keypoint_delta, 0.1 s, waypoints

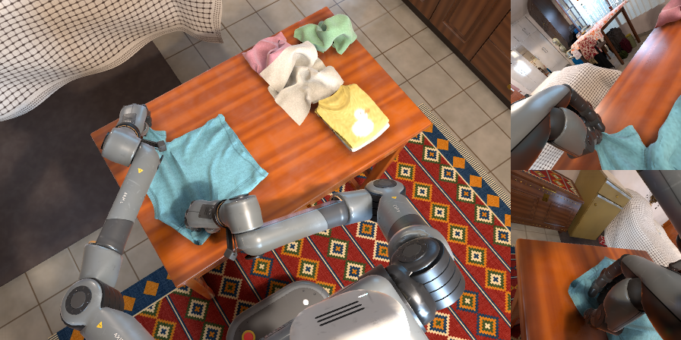R -140 1055 249, 0 100 1, -96 0 27, 16, tips 17 30 123, 25 63 125, 6 63 125, -14 63 121. L -314 1041 532, -2 98 18, 9 18 -98, 0, tips 15 -45 120, 24 -54 124, 6 -55 123, -13 -50 121. Base. Camera 1834, -1 93 36, 100 1 0

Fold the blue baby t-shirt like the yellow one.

R503501498504500498496500502t500500500i500501500m500500500r500501500 L499500501502499499503499499t506477488i499516493m500508496r500499500
